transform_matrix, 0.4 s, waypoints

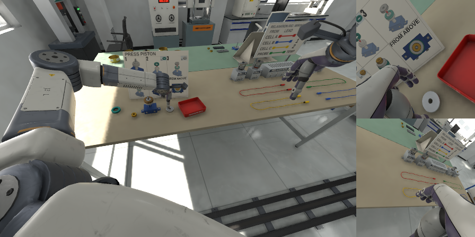R 593 -196 1137, 0 0 -100, 100 0 0, 96, tips 15 -12 123, 21 106 124, 4 106 125, -13 107 122, -28 104 102. L 618 290 890, 0 0 -100, -93 -38 0, 65, tips 15 -7 124, 24 -87 125, 6 -87 125, -10 -41 66, -22 -39 59. Head 22 49. Camera 123 29 1371, 61 25 -75, 37 -93 0
right matrix: 0.000 1.000 -0.001 0.593 1.000 0.000 0.000 -0.196 0.000 -0.001 -1.000 1.137; gripper: 0.096; thumb: 0.015 -0.012 0.123; index: 0.021 0.106 0.124; middle: 0.004 0.106 0.125; ring: -0.013 0.107 0.122; little: -0.028 0.104 0.102
left matrix: 0.379 -0.926 0.002 0.618 -0.926 -0.379 0.001 0.290 0.000 -0.002 -1.000 0.890; gripper: 0.065; thumb: 0.015 -0.007 0.124; index: 0.024 -0.087 0.125; middle: 0.006 -0.087 0.125; ring: -0.010 -0.041 0.066; little: -0.022 -0.039 0.059
head: 0.383 0.852

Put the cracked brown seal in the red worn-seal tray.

right matrix: 0.001 1.000 0.000 0.593 1.000 -0.001 0.000 -0.196 0.000 0.000 -1.000 1.138
left matrix: 0.265 -0.964 0.004 0.595 -0.964 -0.265 0.003 0.341 -0.002 -0.004 -1.000 0.959; gripper: 0.066; thumb: 0.015 -0.006 0.124; ring: -0.010 -0.041 0.065; little: -0.021 -0.039 0.059
